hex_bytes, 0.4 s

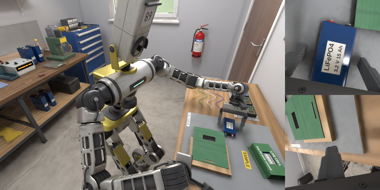R 161 564 324, 40 73 55, -24 67 -70, 0. L 461 613 583, -17 91 -37, -91 0 41, 97. Base. Camera 646, -1 56 83, 100 2 0

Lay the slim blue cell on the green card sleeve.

800800800800800800FFF8017FE7F98008008005B2800800800
